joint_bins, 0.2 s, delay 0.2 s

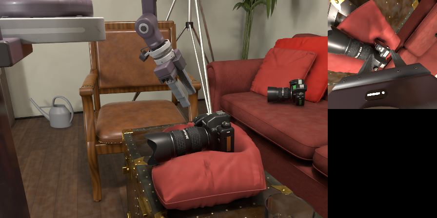R joints -53 72 4 92 83 -28 10, 458 315 242, 51 1 -86, 59 72 36, 57. Camera 154 -438 480, 27 91 -33, 96 -29 -1

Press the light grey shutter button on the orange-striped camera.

130 117 130 134 136 128 119 255
